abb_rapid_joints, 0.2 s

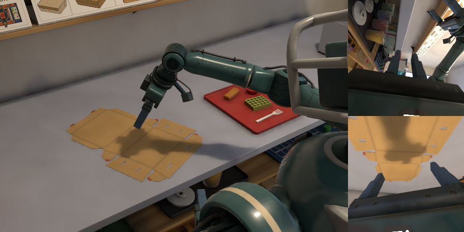R joints 89 1 -74 49 75 -76 5, 646 46 120, 34 28 -90, -66 75 -2, 110. L joints 40 50 -102 131 -67 -60 16, 363 53 6, 84 -54 1, 0 2 100, 26. Torso joints 257. Base. Camera -258 570 789, 69 -48 -55, -57 -82 0
T_ROB_R: MoveAbsJ [89.0,0.6,-74.0,48.7,75.2,-75.6,5.1], vmax, fine, tool0;
T_ROB_R: g_MoveTo 110.0;
T_ROB_L: MoveAbsJ [40.3,50.0,-102.3,130.6,-66.9,-60.0,15.6], vmax, fine, tool0;
T_ROB_L: g_MoveTo 26.4;
Set_torso [256.9];
Set_base [0.0,0.0,0.0];

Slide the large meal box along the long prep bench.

T_ROB_R: MoveAbsJ [86.0,1.3,-76.8,49.8,74.8,-71.3,6.4], vmax, fine, tool0;
T_ROB_L: MoveAbsJ [40.0,49.9,-102.5,130.1,-67.5,-60.0,16.3], vmax, fine, tool0;
Set_base [-0.1,0.1,0.0];
